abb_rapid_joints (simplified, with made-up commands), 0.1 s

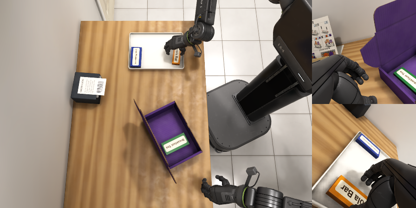R joints 15 73 -61 128 8 -73 104, 361 -326 33, 0 0 -100, 84 -54 0, 47, tips 13 10 105, 18 70 105, 3 69 105, -10 70 102, -22 69 93. L joints 64 70 -76 112 73 -39 45, 510 221 192, -6 -42 -90, -99 14 0, 32, tips 13 -17 105, 18 -61 105, 3 -62 105, -11 -62 102, -23 -63 92. Torso joints 840. Base. Camera 666 109 1056, -11 -24 -96, -90 43 0
T_ROB_R: MoveAbsJ [15.1,73.4,-61.0,128.1,7.8,-73.3,103.7], v10, fine, tool0;
T_ROB_R: g_MoveTo 47.4;
T_ROB_R: Set_thumb [12.7,9.6,104.5];
T_ROB_R: Set_index [17.5,69.7,105.5];
T_ROB_R: Set_middle [3.3,69.4,105.2];
T_ROB_R: Set_ring [-10.2,69.9,101.9];
T_ROB_R: Set_little [-22.1,69.1,93.2];
T_ROB_L: MoveAbsJ [63.6,70.4,-76.2,112.2,73.1,-39.3,44.5], v10, fine, tool0;
T_ROB_L: g_MoveTo 31.5;
T_ROB_L: Set_thumb [13.0,-17.5,104.6];
T_ROB_L: Set_index [17.8,-61.4,105.3];
T_ROB_L: Set_middle [3.2,-61.7,105.0];
T_ROB_L: Set_ring [-10.6,-62.0,102.0];
T_ROB_L: Set_little [-23.0,-63.4,91.5];
Set_torso [840.5];
Set_base [0.0,0.0,0.0];

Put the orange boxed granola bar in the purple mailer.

T_ROB_R: MoveAbsJ [14.8,72.3,-61.3,127.2,6.9,-73.2,103.9], v50, fine, tool0;
T_ROB_R: g_MoveTo 47.6;
T_ROB_R: Set_thumb [12.6,9.3,104.5];
T_ROB_R: Set_index [17.5,70.3,105.5];
T_ROB_R: Set_middle [3.3,69.3,105.2];
T_ROB_R: Set_ring [-10.2,69.7,101.9];
T_ROB_R: Set_little [-23.4,71.4,91.7];
T_ROB_L: Set_thumb [13.1,-17.6,104.6];
T_ROB_L: Set_index [17.8,-61.5,105.3];
T_ROB_L: Set_middle [3.2,-61.8,105.0];
T_ROB_L: Set_ring [-10.6,-62.1,101.9];
T_ROB_L: Set_little [-23.1,-63.5,91.5];
Set_base [0.1,0.0,0.0];
